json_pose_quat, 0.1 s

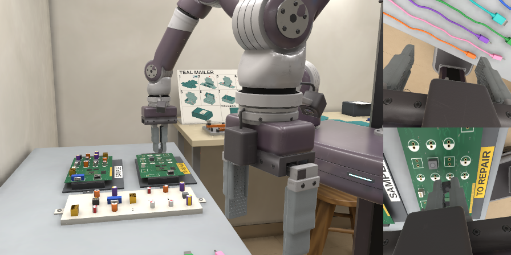R 269 -509 56, 1 1 -100, -99 16 0, 12. L 429 148 132, 0 0 -100, 0 -100 0, 94. Base. Camera 688 447 319, -47 -86 -19, -88 48 0
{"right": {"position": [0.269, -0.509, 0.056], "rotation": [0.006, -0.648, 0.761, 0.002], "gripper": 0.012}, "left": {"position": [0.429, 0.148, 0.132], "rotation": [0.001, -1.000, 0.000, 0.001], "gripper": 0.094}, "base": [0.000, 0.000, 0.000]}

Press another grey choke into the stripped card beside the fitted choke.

{"right": {"position": [0.258, -0.529, 0.043], "rotation": [0.002, -0.601, 0.800, 0.001], "gripper": 0.000}, "left": {"position": [0.430, 0.149, 0.132], "rotation": [0.000, -1.000, 0.000, 0.001]}}
